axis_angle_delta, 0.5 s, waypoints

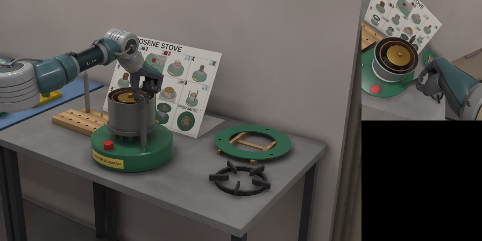R 444 -533 223, -1 -1 -100, 100 -2 -1, 6, tips 15 31 124, 16 59 125, 7 45 62, -10 42 56, -22 41 51. Base. Camera -745 -1508 840, 75 53 -40, 58 -81 1

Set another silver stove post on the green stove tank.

position: -0.1 0.0 -1.0; gripper: 0.0; thumb: 0.1 1.2 -0.4; index: 0.2 -1.2 -0.4; middle: 0.0 0.0 0.0; ring: 0.0 0.0 0.0; little: 0.0 0.0 0.0
base: 0.0 0.0 0.0
